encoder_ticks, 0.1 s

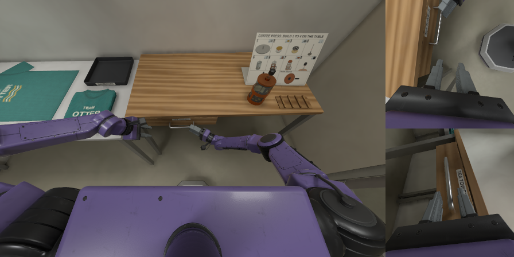R joints 52 17 56 54 -126 65 74, 513 8 771, 51 86 0, 0 0 100, 34. L joints 146 72 9 136 68 39 -45, 398 222 952, 29 -36 -88, -95 -2 -31, 31. Torso joints 824. Base. Head 0 62. Camera 114 0 1521, 47 0 -88, 0 -100 0
2634,2244,2688,2664,617,2791,2893,34,3707,2869,2153,3597,2819,2492,1538,31,824,0,0,2048,2049,2754

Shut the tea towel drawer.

2644,2313,2676,2749,608,2811,2851,34,3708,2870,2153,3597,2819,2492,1538,31,824,0,0,2048,2049,2754
